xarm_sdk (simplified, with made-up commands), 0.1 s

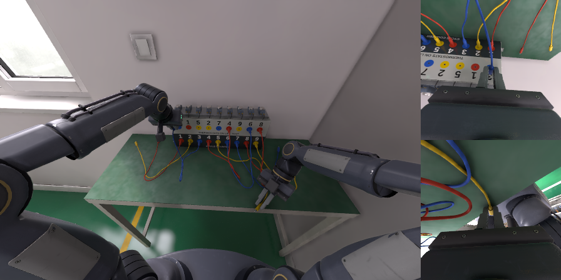R 300 -166 816, -40 41 -82, -72 -70 0, 10. L 533 193 980, 56 1 -83, -1 100 0, 11. Base. Camera 56 5 1334, 75 5 -66, 6 -100 0
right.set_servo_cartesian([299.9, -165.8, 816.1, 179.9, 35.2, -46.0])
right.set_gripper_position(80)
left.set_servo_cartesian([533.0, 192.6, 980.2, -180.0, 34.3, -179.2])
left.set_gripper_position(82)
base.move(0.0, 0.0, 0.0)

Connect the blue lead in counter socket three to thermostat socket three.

right.set_servo_cartesian([299.8, -166.0, 816.0, 180.0, 35.1, -46.0])
right.set_gripper_position(2)
left.set_servo_cartesian([538.5, 192.9, 976.8, -179.9, 34.6, -179.4])
left.set_gripper_position(0)
base.move(0.1, 0.0, 0.0)
